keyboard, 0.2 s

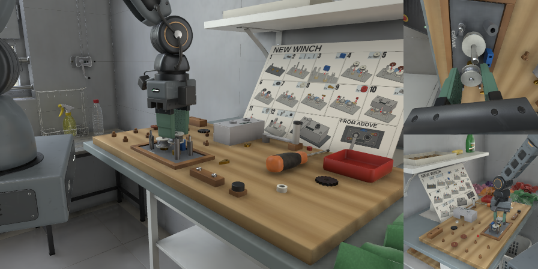R -60 141 623, 0 100 0, 58 0 82, 34. Camera 219, 0 24 97, 100 0 0

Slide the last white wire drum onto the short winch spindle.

> f10 x34
